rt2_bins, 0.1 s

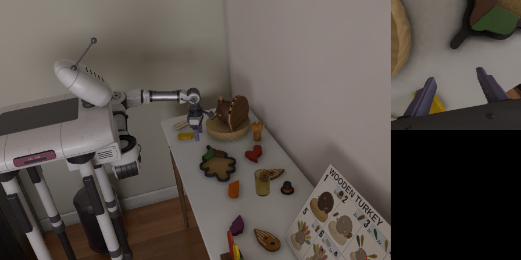R 616 308 81, 0 0 -100, -45 -90 0, 67. Base. Camera 324 -1350 1144, 14 84 -52, 96 -24 -12

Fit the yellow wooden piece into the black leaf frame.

0 120 144 128 128 130 134 100 128 128 128
